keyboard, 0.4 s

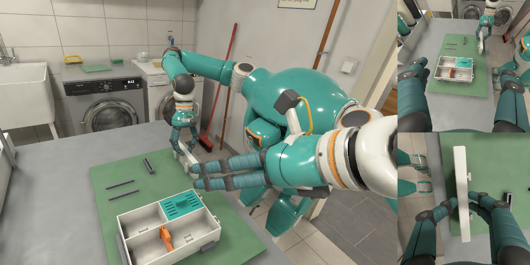R -20 452 643, 6 96 -26, -87 -7 -48, 17, tips 0 -19 146, 12 15 147, -12 15 147. L 79 213 275, -47 59 66, 83 4 55, 126, tips 0 75 145, 12 -74 147, -12 -74 147. Base. Camera 537, 3 50 86, 100 -7 0

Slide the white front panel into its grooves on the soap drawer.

R> d17 r23 s44 x17 thumb 0 14 -7 index 0 -10 -4 middle 0 -10 -4
